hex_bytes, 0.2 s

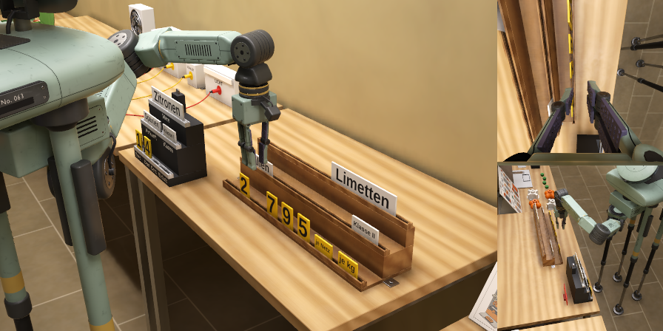R -5 561 1229, 0 100 0, -85 0 -52, 24. Base. Camera 1523, -2 43 90, 100 4 0

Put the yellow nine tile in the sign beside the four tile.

A037638CE800800800CCC800800800
